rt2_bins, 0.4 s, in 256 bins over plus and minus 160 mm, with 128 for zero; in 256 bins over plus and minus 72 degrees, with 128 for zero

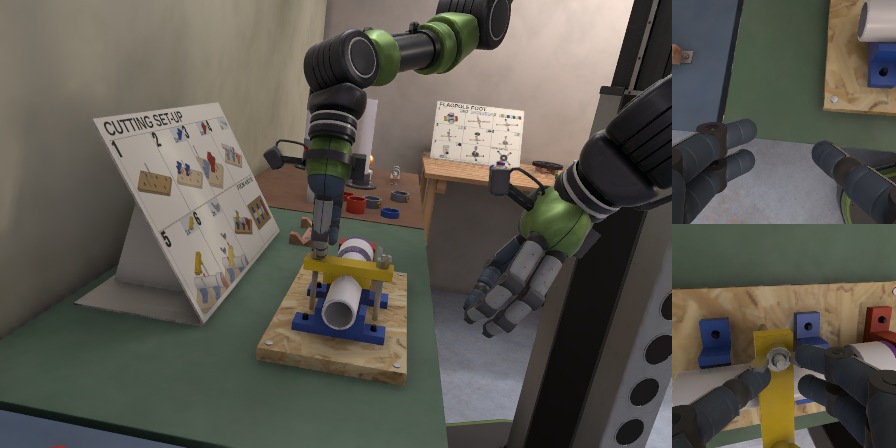R 527 107 908, -7 -22 -97, -29 -93 23, 17, tips 0 -18 146, 12 16 147, -12 16 147. L 400 317 914, 52 -2 -85, -33 -93 -18, 37, tips 0 28 145, 12 -27 147, -12 -27 147. Base. Camera 675 716 1135, -25 -92 -31, -97 22 11

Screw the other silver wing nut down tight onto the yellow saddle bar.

0 128 128 128 128 128 125 223 128 128 128 128 128 128 128 128 128 128 128 128 128 128 128 179 128 128 128 128 128 128 128 128 128 128 128 128
